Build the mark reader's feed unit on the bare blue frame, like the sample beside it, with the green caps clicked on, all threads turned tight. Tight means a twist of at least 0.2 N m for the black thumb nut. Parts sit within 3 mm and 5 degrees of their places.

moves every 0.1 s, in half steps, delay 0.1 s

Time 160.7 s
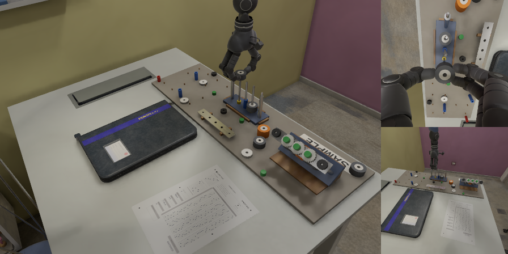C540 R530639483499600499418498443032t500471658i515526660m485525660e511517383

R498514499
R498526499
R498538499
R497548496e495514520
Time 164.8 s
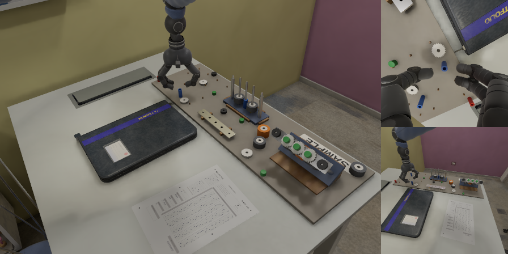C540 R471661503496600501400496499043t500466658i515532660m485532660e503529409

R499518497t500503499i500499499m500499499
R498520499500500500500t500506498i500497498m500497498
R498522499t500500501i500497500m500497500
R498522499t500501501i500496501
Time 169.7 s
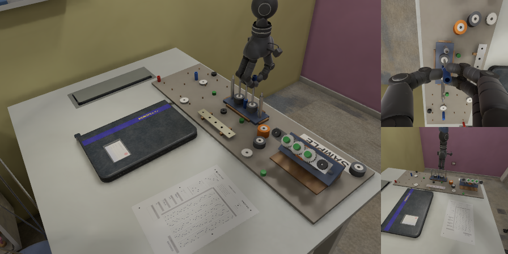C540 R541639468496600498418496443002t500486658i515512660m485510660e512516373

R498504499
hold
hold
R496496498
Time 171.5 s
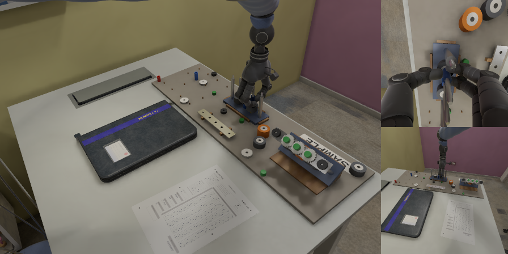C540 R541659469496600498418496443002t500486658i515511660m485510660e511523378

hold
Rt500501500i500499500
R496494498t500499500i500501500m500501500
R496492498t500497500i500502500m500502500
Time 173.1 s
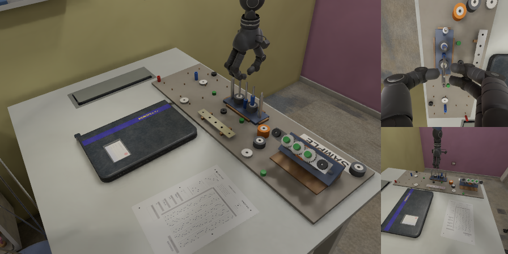C540 R531636483497600498416496446019t500479659i515520660m485520660e511515384

R437508574500506500500
R439516573500506500500
R439524573502506501500
R439528573502506501500e477514578
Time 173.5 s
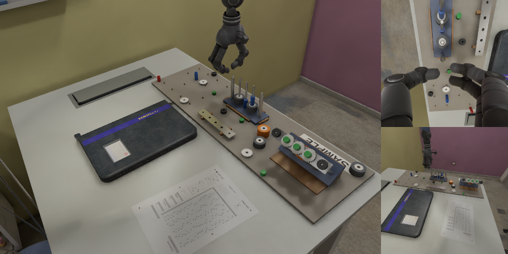C540 R518640499497600498413496450019t500479659i515520660m485520660e507518399

R440530571500506500500
R443530570501506498500
R443532570503506499500
R441534570502506501500
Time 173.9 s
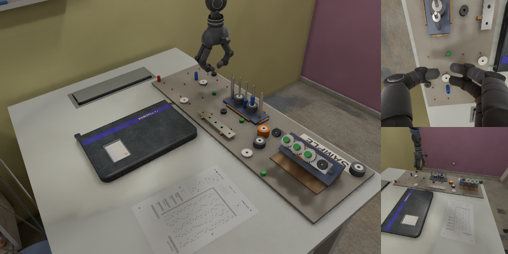C540 R505648516497600498411496454019t500479659i515520660m485520660e501522416

R441536570502506501500
R443536570501506498500
R444534569501506498500
R453528553503506499500
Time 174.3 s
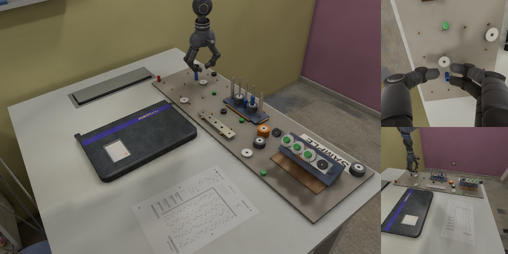C540 R493657532496600498409496459019t500479659i515520660m485520660e492528433

R468518536
R483506517e483508527
R494500504500500500500
hold
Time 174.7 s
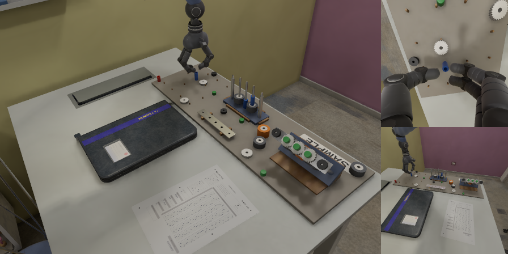C540 R489660537496600499408496460019t500479659i515520660m485520660e489530438

hold
R497512496
R497528496
R497536496
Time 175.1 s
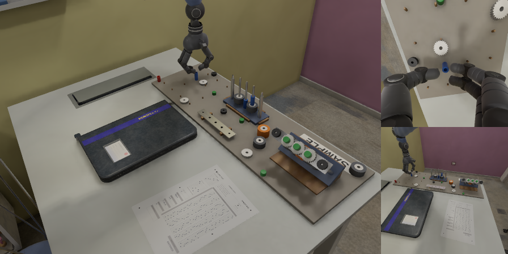C540 R488663537496600499408496460019t500479659i515520660m485520660e488532439

R498534499
R498528499
R499520497
R499508497
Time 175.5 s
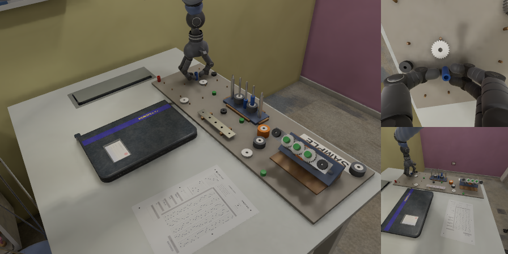C540 R489671537496600498408496460019t500479659i515520660m485520660e487536440

hold
hold
hold
Rt500505500i500495500m500495500
hold
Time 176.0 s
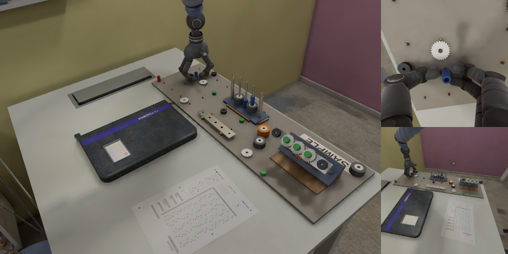C540 R489671537496600499408496460018t500479659i515519660m485520660e487536440

Rt500505500i500495500m500495500
Rt500504500i500495500m500495500
Rt500503500i500495500m500495500
Rt500503500i500495500m500495500
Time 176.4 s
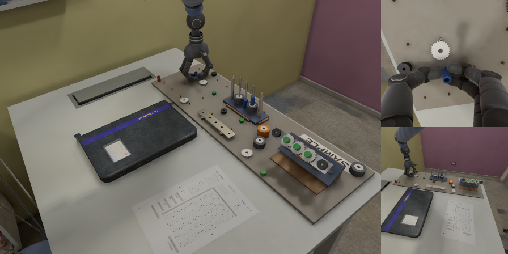C540 R489671537496600499408496460006t500485659i515513660m485514660e487536440

Rt500501500i500495500m500495500
Rt500499500i500498500m500499500
Rt500501499i500499499m500499499
Rt500502498
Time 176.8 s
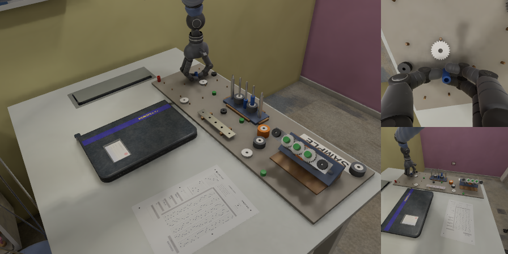C540 R488671537496600499408496460004t500485659i515510661m485511661e487536440

R498490499t500504498i500499499m500498499
R496474498
R507458486
R525450465500496500500i500498499
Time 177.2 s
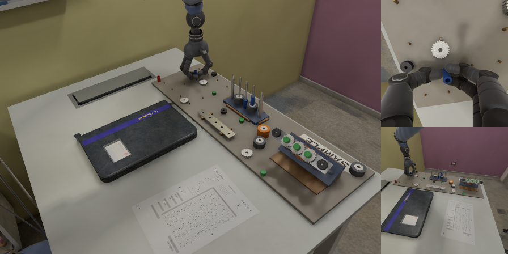C540 R489666536497600499408496460002t500486658i515510660m485512660e489534438

R538450447500494500500m500497498
R545448437500494500500
R547448436500494500500e533468443
R548448436499494502500
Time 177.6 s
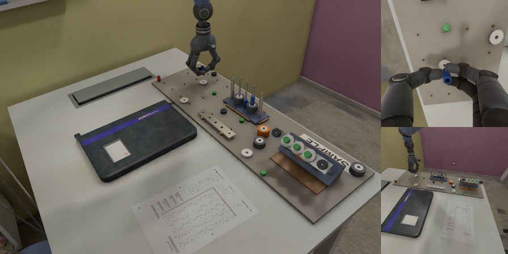C540 R499656523497600499410497456002t500486658i515510660m485511660e498526424

R547448438499492502500
R548450436498492499500
R549452433498494499500
R549454433500494500500
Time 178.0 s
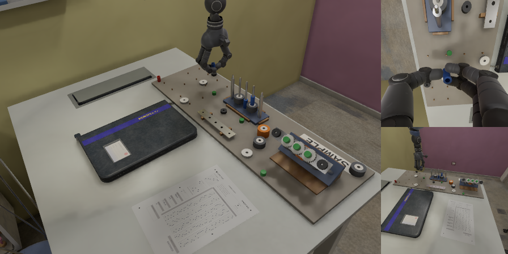C540 R510645509497600499413497451002t500486658i515510660m485511660e504520408

R550456431498494499500
R549456432497492501500
R552464432497492501500
R554478428498492499500e511490448
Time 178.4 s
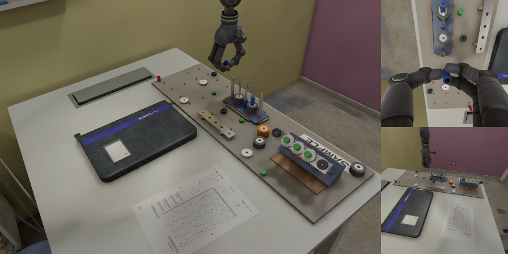C540 R522637494497600498416496446002t500486658i515510660m485511660e509517393

R547490438500494500500e511492459
R533502454500496500500
R517506473
R505502489
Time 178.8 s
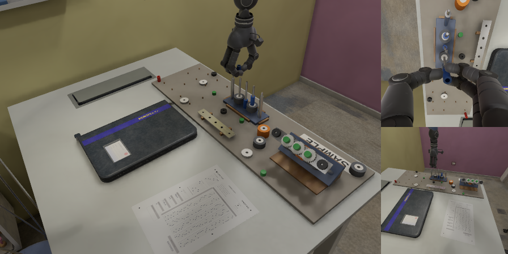C540 R530637483497600499418496443002t500486658i515510660m485511660e510515385

hold
hold
R497500496
R497504496
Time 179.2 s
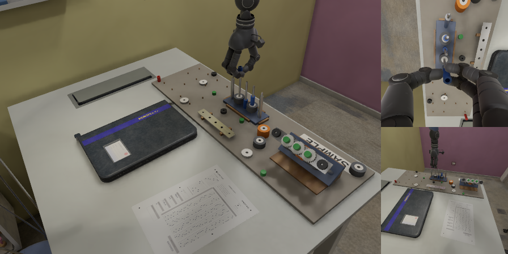C540 R531637483497600498418496443002t500486658i515510660m485511660e511516384

R499506497
R498506499
R496506498
R496504498
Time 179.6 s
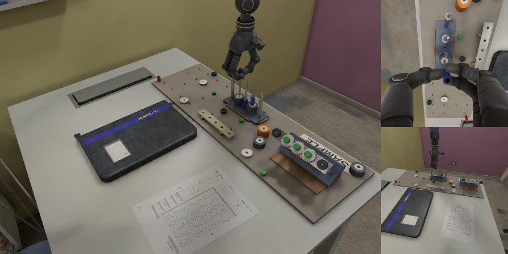C540 R531640483497600498418496443002t500486658i515510660m485511660e510516385

hold
hold
hold
R499510497
R499526497
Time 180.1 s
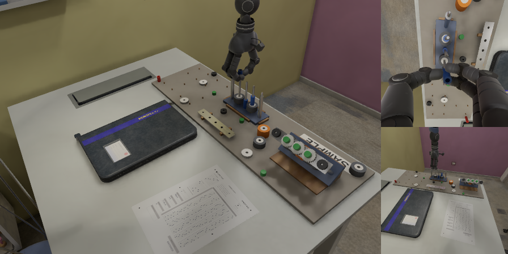C540 R531640483497600498418496443002t500486658i515510660m485511660e510517385

R496542498
R496554498
R496556498
R497552496
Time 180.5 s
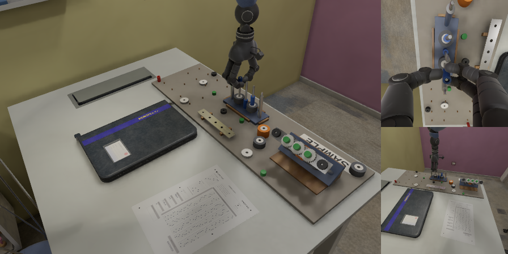C540 R531651483497600498418496443002t500486658i515509660m485511660e510522389

R499538497
R496522498
R496508498
hold
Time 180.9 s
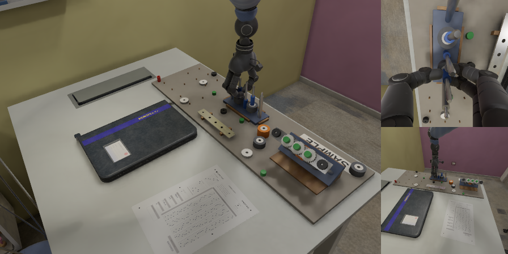C540 R531660483497600498418496443002t500486658i515509660m485511660e509524390

hold
R496494498t500501500i500500501
R496492498i500500501m500499500
Rt500499500i500501500m500501500
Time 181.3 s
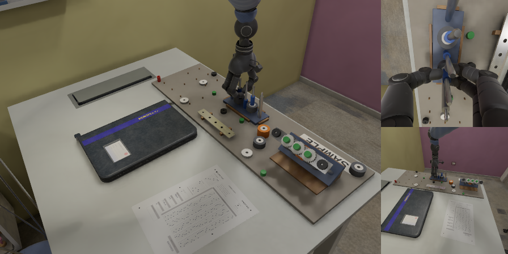C540 R531659483497600498418496443002t500486659i515509660m485511660e509524390

R497490496t500498499i500502499m500502500
R499484493500502500500t500496499i500504499m500504499
R502474486500506500500t500496500i500505500m500505500
R506456472501512498500t500488501i500514501m500513500e507484475
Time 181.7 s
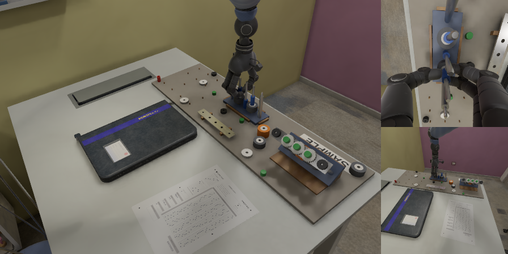C540 R531657482497600498417496444008t500483658i515512659m485514660e510523388

R511438461501520498500t500479500i500519500m500521499e509476458
R514422451500524500500t500484500i500518500m500519499
R517418444500528500500t500491500m500511500
R519436436500532500500t500499500m500503501
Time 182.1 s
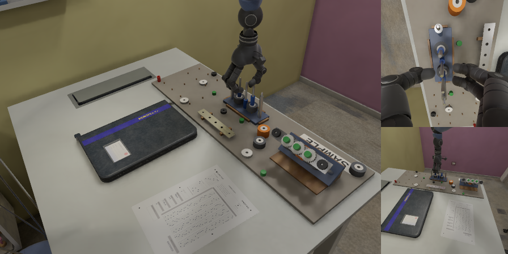C540 R534643473498600499409498458044t500465659i515530660m485533659e512517373

R521462431500536500500m500499501
R522488429500536500500
R522508429499536502500
R520540434498534499500
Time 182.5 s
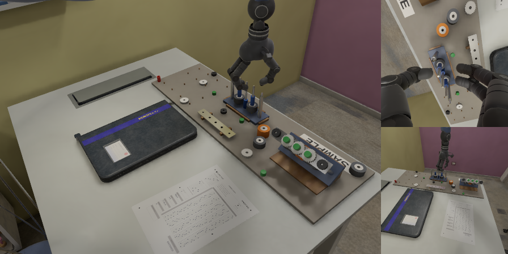C540 R539638458498600501401498484046t500465659i515533660m485534660e512517357

R519568436498532499500
R518580438500530500500
R519580440501530498500
R514564451501524498500
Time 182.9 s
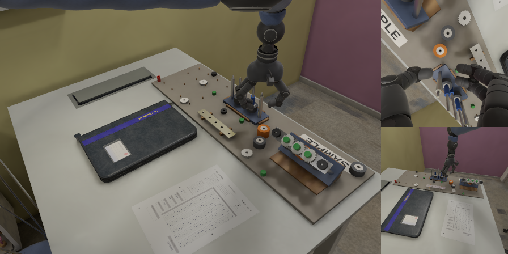C540 R544653444498600500400498509046t500465659i515533660m485534660e512521351

R508540468501514498500
R503518484501508498500
R498502495
hold
